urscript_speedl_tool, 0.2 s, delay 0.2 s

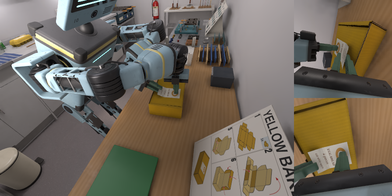R 109 445 536, 5 100 3, 96 -4 -27, 0. L 23 439 555, 85 47 -25, -45 88 12, 15. Base. Camera 533, -6 67 74, 100 9 0

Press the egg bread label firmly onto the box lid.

speedl(in_tool([0.000, 0.000, 0.000, 0.00, 0.00, 0.00]), a=5) # right
rq_move(255) # right
speedl(in_tool([-0.007, 0.000, -0.124, -0.28, -0.02, 0.00]), a=5) # left
rq_move(220) # left
set_base([0.000, 0.000, 0.00])
